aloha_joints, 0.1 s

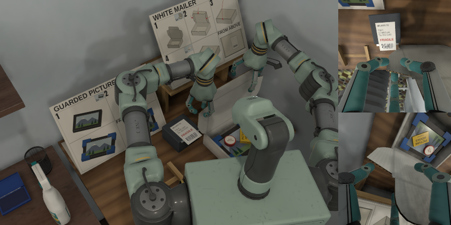R joints 85 24 -73 51 -137 113 52, 669 -229 1091, 7 10 -99, -44 90 6, 99, tips 0 -58 147, 50 29 147, -50 29 147. L joints 95 9 -96 80 -117 103 7, 531 -10 1084, 0 0 -100, 85 -52 0, 30, tips 0 23 146, 20 -11 146, -20 -11 146. Torso joints 490. Base. Camera -323 228 2056, 66 -9 -75, -14 -99 0
[1.654, 0.153, -1.679, 1.400, -2.042, 1.797, 0.130, 0.21, 0.000, 0.023, 0.146, 0.020, -0.011, 0.146, -0.020, -0.011, 0.146, 1.482, 0.424, -1.269, 0.890, -2.397, 1.980, 0.912, 0.70, 0.000, -0.058, 0.147, 0.050, 0.029, 0.147, -0.050, 0.029, 0.147, 0.490, 0.000, 0.000, 0.000]

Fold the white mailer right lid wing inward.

[1.654, 0.152, -1.680, 1.397, -2.041, 1.798, 0.128, 0.17, 0.000, 0.019, 0.146, 0.016, -0.009, 0.146, -0.016, -0.009, 0.146, 1.482, 0.423, -1.269, 0.888, -2.397, 1.980, 0.910, 0.70, 0.000, -0.058, 0.146, 0.050, 0.029, 0.147, -0.050, 0.029, 0.147, 0.490, 0.000, 0.000, 0.000]
